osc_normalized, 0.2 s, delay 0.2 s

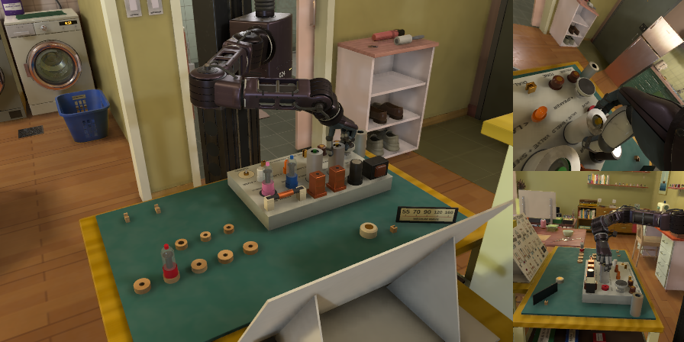R 409 -276 128, 2 0 -100, 34 94 0, 41, tips 12 10 104, 20 64 105, 5 63 105, -8 36 47, -18 35 43. Base. Camera 733 -1270 640, -44 75 -49, 87 49 -4

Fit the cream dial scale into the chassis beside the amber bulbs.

[0.149, -0.040, 0.036, 0.000, 0.002, -0.372, -0.26, -0.001, 0.014, 0.000, 0.000, 0.000, 0.000, 0.000, 0.000, 0.000, 0.000, 0.000, 0.000, -0.003, 0.002, 0.006, 0.000, 0.000, 0.000]
